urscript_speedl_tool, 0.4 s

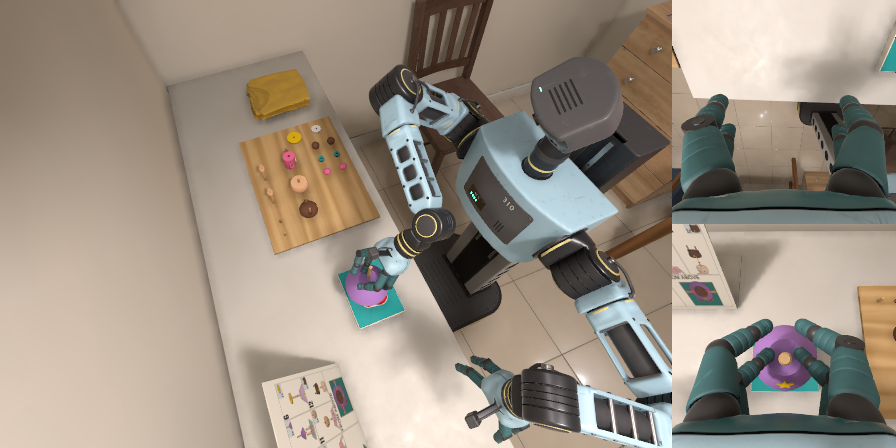R 52 751 244, -60 77 -24, -37 0 93, 22, tips 19 -19 131, 19 19 131, -19 19 131, -19 -19 131. L 284 735 -8, 0 100 0, -39 0 92, 112, tips 19 66 131, 19 -66 131, -19 -66 131, -19 66 131. Base. Camera 945, -2 89 46, 100 2 0

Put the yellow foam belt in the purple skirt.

speedl(in_tool([0.118, 0.014, -0.137, 0.00, 0.00, 0.00]), a=5) # right
rq_move(205) # right
set_thumb([0.000, 0.000, 0.000]) # right
set_index([0.000, 0.000, 0.000]) # right
set_middle([0.000, 0.000, 0.000]) # right
set_ring([0.000, 0.000, 0.000]) # right
speedl(in_tool([0.000, 0.000, 0.000, 0.00, 0.00, 0.00]), a=5) # left
rq_move(0) # left
set_thumb([0.000, 0.000, 0.000]) # left
set_index([0.000, 0.000, 0.000]) # left
set_middle([0.000, 0.000, 0.000]) # left
set_ring([0.000, 0.000, 0.000]) # left
set_base([0.000, 0.000, 0.000])
